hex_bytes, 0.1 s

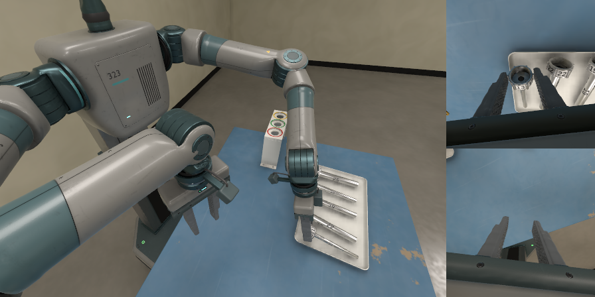R -63 445 233, 1 100 0, -78 1 -62, 47. L 243 629 294, 22 95 -23, 36 14 92, 51. Base. Camera 690, -3 68 74, 100 4 0

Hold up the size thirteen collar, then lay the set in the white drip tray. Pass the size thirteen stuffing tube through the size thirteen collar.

800800800800800800A2F82F8168227FE733839ADE800800800
